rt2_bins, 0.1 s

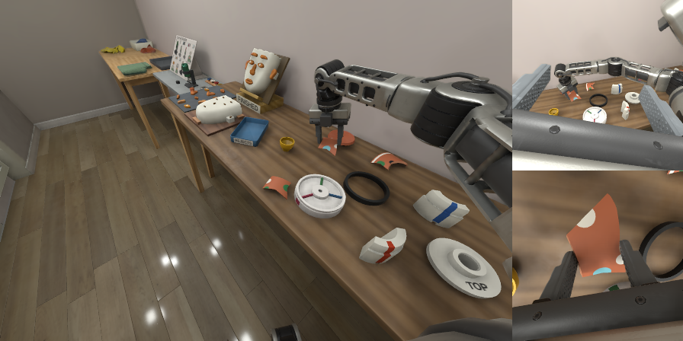R 578 -350 88, -10 -25 -96, -64 -73 25, 53. L 319 135 518, 18 -98 -7, -96 -16 -23, 110. Base. Head -10 44. Camera 121 -14 434, 71 -13 -69, -17 -98 0

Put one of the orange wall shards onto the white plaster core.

0 128 129 139 135 123 128 140 128 128 128 128 128 128 0 128 128 128 128 128
